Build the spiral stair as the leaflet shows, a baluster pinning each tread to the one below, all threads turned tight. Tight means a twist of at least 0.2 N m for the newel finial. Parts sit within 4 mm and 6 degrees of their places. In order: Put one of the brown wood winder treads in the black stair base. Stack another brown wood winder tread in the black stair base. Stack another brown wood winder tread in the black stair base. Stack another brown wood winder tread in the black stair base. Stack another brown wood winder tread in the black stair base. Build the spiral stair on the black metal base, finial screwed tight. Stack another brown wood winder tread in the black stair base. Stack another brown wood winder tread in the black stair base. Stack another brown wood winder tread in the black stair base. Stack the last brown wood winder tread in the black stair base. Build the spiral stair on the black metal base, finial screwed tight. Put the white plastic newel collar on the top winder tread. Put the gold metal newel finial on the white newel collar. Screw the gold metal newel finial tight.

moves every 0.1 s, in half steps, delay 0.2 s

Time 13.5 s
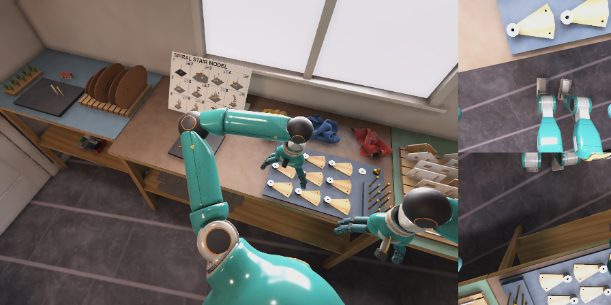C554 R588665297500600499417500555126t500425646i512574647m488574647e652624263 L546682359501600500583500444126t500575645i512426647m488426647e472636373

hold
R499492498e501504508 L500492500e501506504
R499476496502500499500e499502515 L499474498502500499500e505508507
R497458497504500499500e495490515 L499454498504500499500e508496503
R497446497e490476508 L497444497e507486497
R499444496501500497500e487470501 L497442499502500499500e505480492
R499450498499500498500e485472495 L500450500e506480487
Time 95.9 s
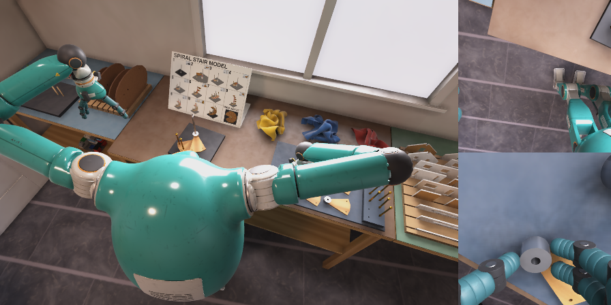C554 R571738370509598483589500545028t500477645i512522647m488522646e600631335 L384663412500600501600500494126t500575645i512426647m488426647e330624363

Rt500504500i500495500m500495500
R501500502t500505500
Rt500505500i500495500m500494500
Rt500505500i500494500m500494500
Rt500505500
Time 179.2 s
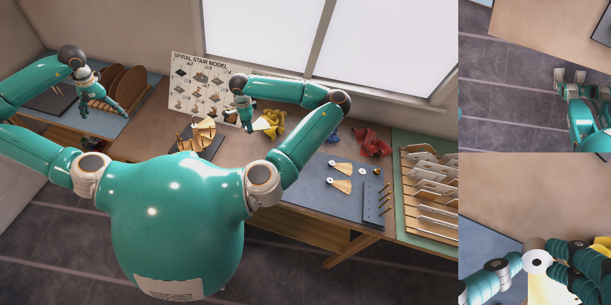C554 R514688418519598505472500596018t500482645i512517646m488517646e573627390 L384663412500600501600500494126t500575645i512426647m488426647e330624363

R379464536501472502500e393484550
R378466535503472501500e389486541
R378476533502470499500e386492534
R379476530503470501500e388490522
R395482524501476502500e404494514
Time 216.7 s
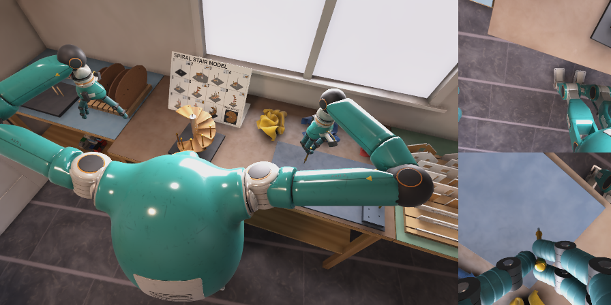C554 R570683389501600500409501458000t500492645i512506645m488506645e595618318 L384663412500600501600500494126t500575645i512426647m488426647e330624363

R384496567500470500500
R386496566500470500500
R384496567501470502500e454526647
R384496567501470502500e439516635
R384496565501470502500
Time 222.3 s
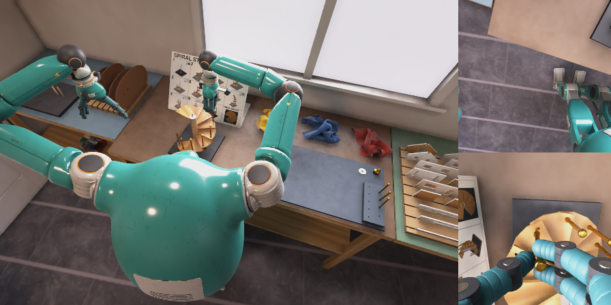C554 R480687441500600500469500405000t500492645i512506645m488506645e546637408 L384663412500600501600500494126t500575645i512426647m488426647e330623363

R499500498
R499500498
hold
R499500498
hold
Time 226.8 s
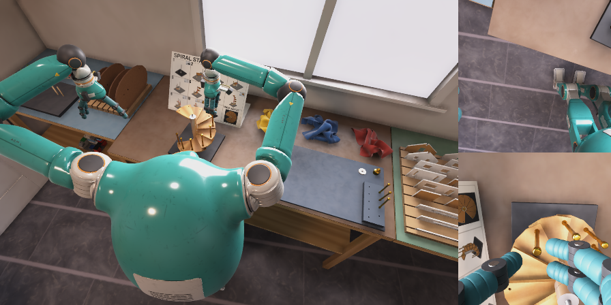C554 R482683438500600501467501406021t500480645i512518646m488518647e549635407 L384663412500600501600500494126t500575645i512426647m488426647e330624363

R615512442500530500500e610496429
R618516439500530500500e609498417
R620520438498530501500e602500404
R619518441498530501500e592494393
R618518439497530499500
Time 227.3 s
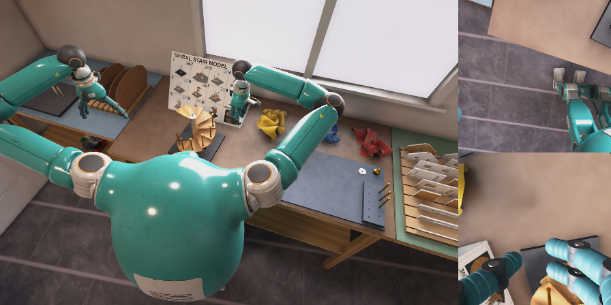C554 R511685424500600501444501417021t500480645i512518646m488518647e574634391 L384663412500600501600500494126t500575645i512426647m488426647e330624363

R618520439497530499500
R621520440500532500500
R620518438500532500500
R618518439499530498500
R618518439499530498500
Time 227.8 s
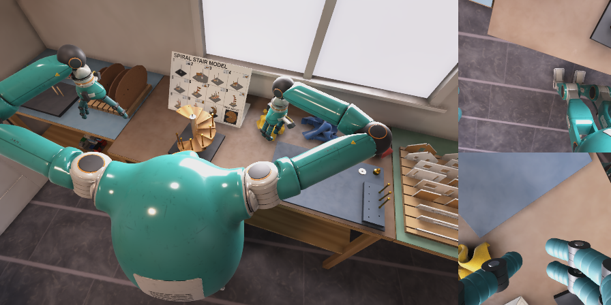C554 R544690407499600501422500437021t500480645i512518646m488518647e596631358 L384663412500600501600500494126t500575645i512426647m488426647e330624363

R621518440498532501500
R619518441500530500500
R618518439499530498500e475466409
R618518439499530498500e475476424
R620518438500532500500e476480438
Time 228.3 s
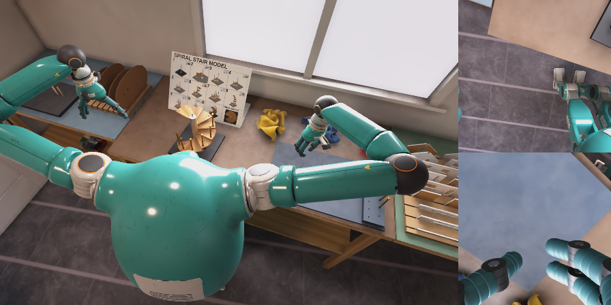C554 R576695391500600501408500462021t500480645i512518646m488518647e596619323 L384663412500600501600500494126t500575645i512426647m488426647e330624363

R620518438500532500500
R620518438499530498500
R618520439499530498500
R618518439500530500500
R620518438500532500500
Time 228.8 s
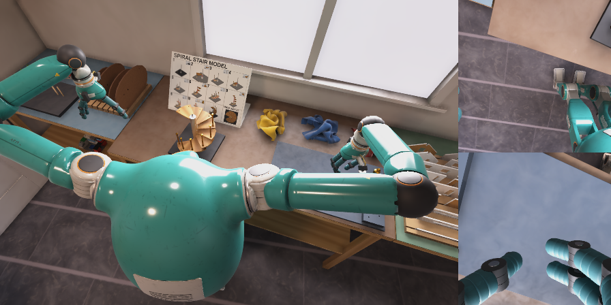C554 R608700374500600500400500490021t500480645i512518646m488518647e590613308 L384663412500600501600500494126t500575645i512426647m488426647e330624363

R618518439499532498500
R618520439499530498500
R613520443500528500500
R595522452500526500500
R572522465499520498500
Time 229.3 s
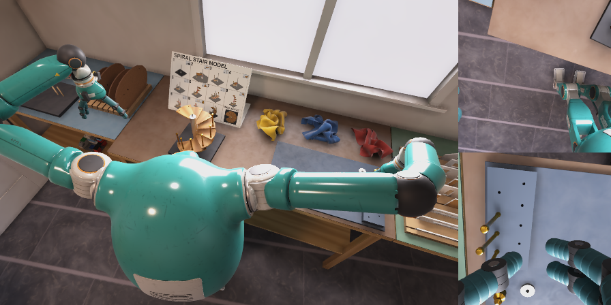C554 R640705358499600500402499519021t500480645i512518646m488518647e591615309 L384663412500600501600500494126t500575645i512426647m488426647e330624363

R538514481
R512504493
hold
hold
R498524505499502498500
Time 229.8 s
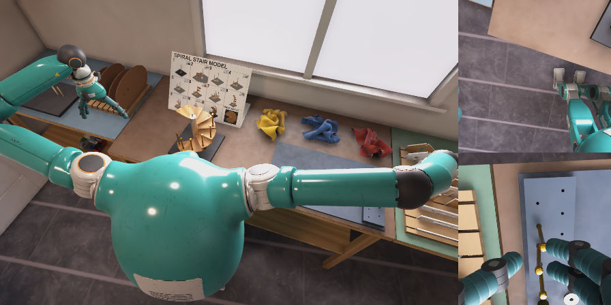C554 R653709351499600500405499530021t500480645i512518646m488518647e595620315 L384663412500600501600500494126t500575645i512426647m488426647e330624363

R497548508
R498554505
R499546503
R501528502502500499500
hold
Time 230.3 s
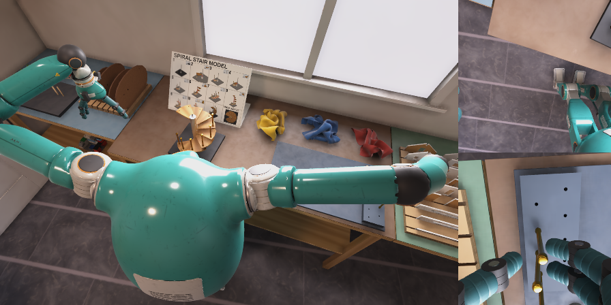C554 R652718352500600500405500531021t500480645i512518646m488518647e596622318 L384663412500600501600500494126t500575645i512426647m488426647e330624363

hold
hold
R499500498
R499500496
R499500496
hold
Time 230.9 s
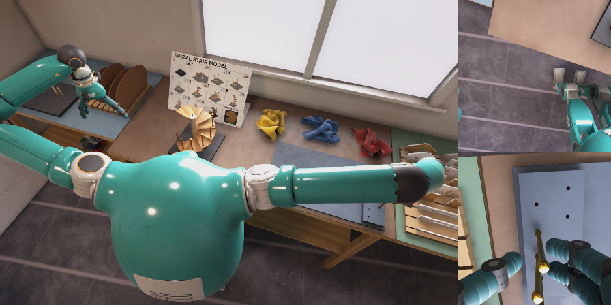C554 R652720352500600500405500531021t500480645i512518646m488518647e597623319 L384663412500600501600500494126t500575645i512426647m488426647e330624363

hold
Rt500507501i500495501m500494501
Rt500508501i500494500m500493500
Rt500509500i500493500m500493500
Rt500507499i500492498m500492498
Rt500505499
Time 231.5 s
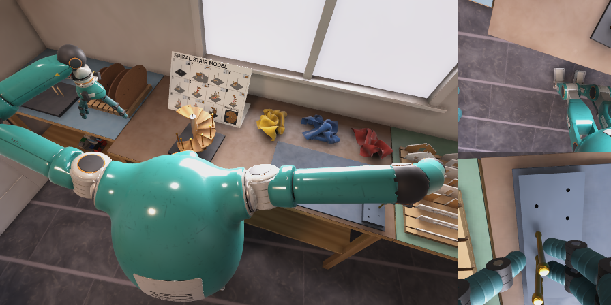C554 R652720352500600500405500531012t500485646i512515647m488514647e597623319 L384663412500600501600500494126t500575645i512426647m488426647e330624363

Ri500496499
hold
hold
hold
R500492500
R500484500
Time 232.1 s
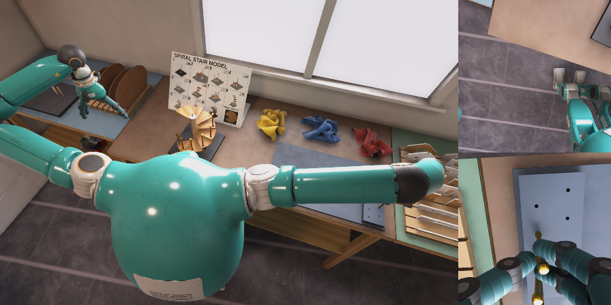C554 R652720352500600500405500531000t500493645i512507645m488507645e597623319 L384663412500600501600500494126t500575645i512426647m488426647e330624363

R499474498
R497468499
R500458500
R500448500
R499424498
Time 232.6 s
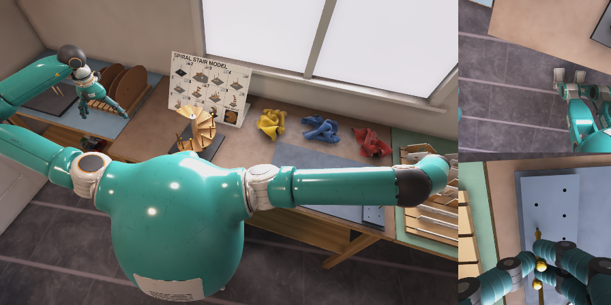C554 R652714352500600500405500531000t500493645i512507645m488507645e596621317 L384663412500600501600500494126t500575645i512426647m488426647e330624363

R497406499
R496400501500502500500
R491410510500504500500e488490481
R476440531501512502500e494494490
R456470553501522502500
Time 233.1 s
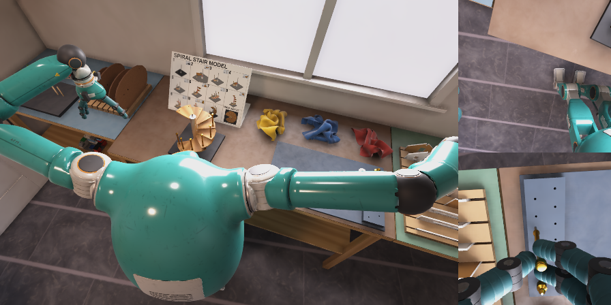C554 R652691352501600500405501532000t500493645i512507645m488507645e592616310 L384663412500600501600500494126t500575645i512426647m488426647e330624363

R435486575498532501500
R420494591498538501500
R414494600501542502500
R414494598501544502500
R409494598501544502500
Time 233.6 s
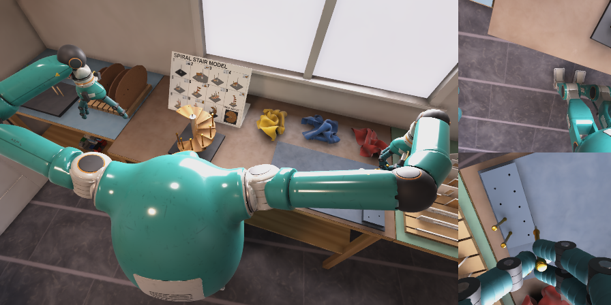C554 R636684370501600500417501555000t500493645i512507645m488507645e591613311 L384663412500600501600500494126t500575645i512426647m488426647e330624363

R410494593501542502500
R405494593501544502500
R404494589501544502500
R402494585501542502500
R397492583501544502500
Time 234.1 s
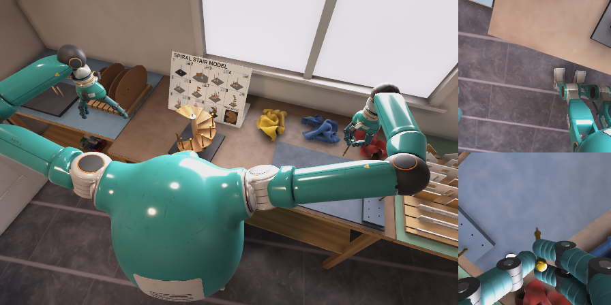C554 R611683396501600499445501584000t500493645i512507645m488507645e595617322 L384663412500600501600500494126t500575645i512426647m488426647e330624363

R394492580501544502500
R392494576500544500500
R390494571500544500500e497540596
R386494566501544502500e486528596
R384494560501542502500
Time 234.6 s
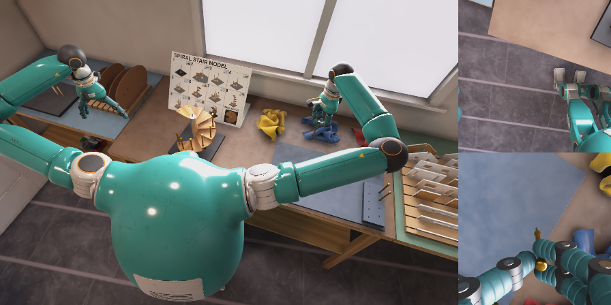C554 R582681418501600500482501598000t500493645i512507645m488507645e599628343 L384663412500600501600500494126t500575645i512426647m488426647e330624363

R382492556500542500500
R380496551500542500500
R379494547501544502500
R375494542501544502500
R375494538501544502500
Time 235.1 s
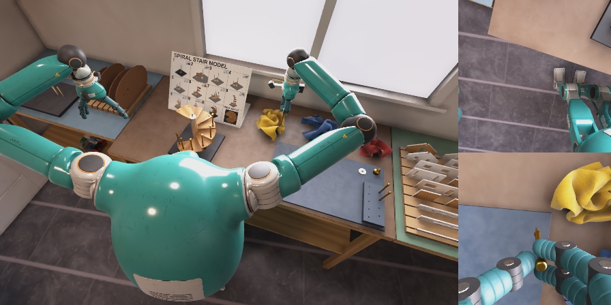C554 R550679433501600500521500598000t500493645i512507645m488507645e591635369 L384663412500600501600500494126t500575645i512426647m488426647e330624363

R374494534501542502500e429496581
R372492530500542500500
R371492527500542500500e417478567
R369492523501544502500e411470558
R369492521501544502500e404478552
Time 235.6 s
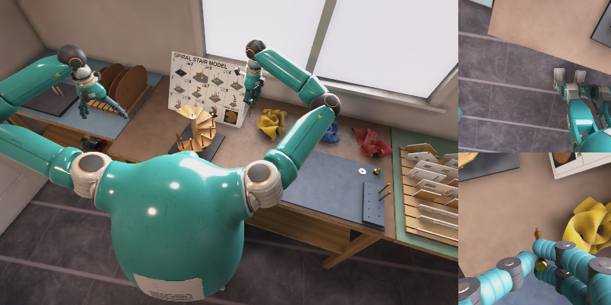C554 R516677443501600499557500582000t500493645i512507645m488507645e573636393 L384663412500600501600500494126t500575645i512426647m488426647e330624363

R372494520501542502500
R389498518501536502500
R407502515500530500500
R433504509502522499500
R453508506503516501500
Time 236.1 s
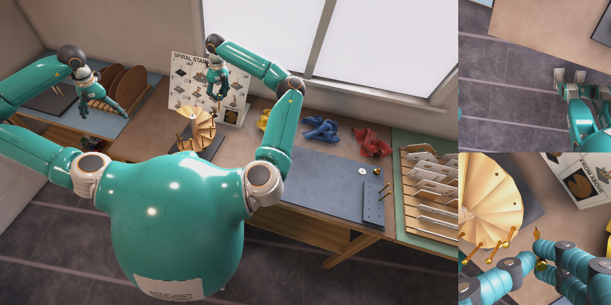C554 R483676448500600499583500555000t500493645i512507645m488507645e547631407 L384663412500600501600500494126t500575645i512426647m488426647e330624363

R474512504501510502500
R486514501
R494512500500502500500
R496510501
hold
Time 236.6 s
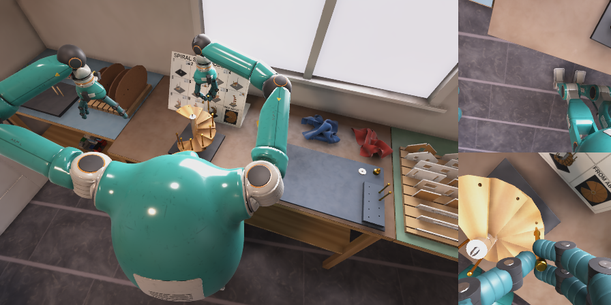C554 R474679449500600500589500546000t500493645i512507645m488507645e536632410 L384663412500600501600500494126t500575645i512426647m488426647e330624363

hold
hold
hold
hold
hold
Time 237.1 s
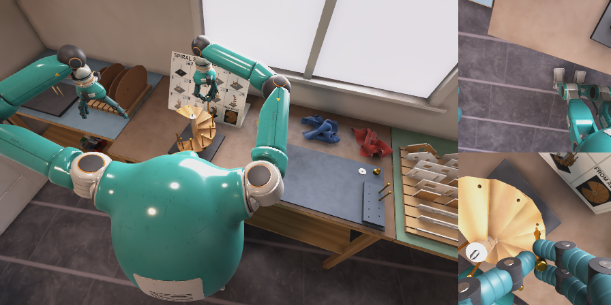C554 R473679449500600500589500546000t500493645i512507645m488507645e536633410 L384663412500600501600500494126t500575645i512426647m488426647e330624363

R500504500
R501508502
R501512502
R501512502
R503510501
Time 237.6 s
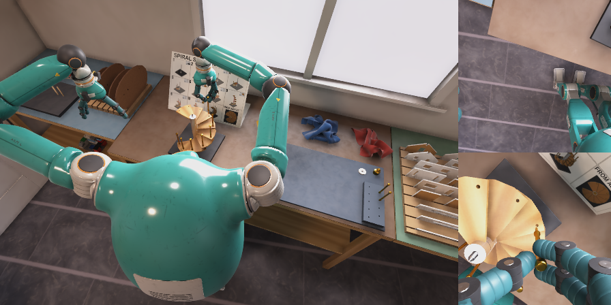C554 R474681450500600500589500546000t500493645i512507645m488507645e536633410 L384663412500600501600500494126t500575645i512426647m488426647e330624363

R501506502
R501502502
hold
hold
hold
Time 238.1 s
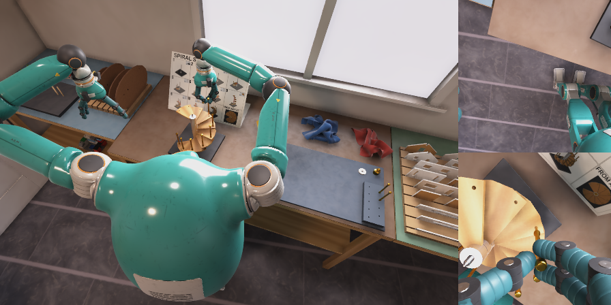C554 R474682450500600500589500546000t500493645i512507645m488507645e536635410 L384663412500600501600500494126t500575645i512426647m488426647e330624363

hold
hold
hold
R502504499
R502508499
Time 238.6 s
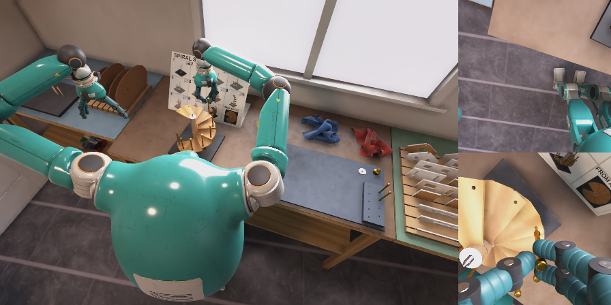C554 R474682450500600500589500546000t500493645i512507645m488507645e536635410 L384663412500600501600500494126t500575645i512426647m488426647e330624363

R501514497
R501516497
hold
R500504500
hold
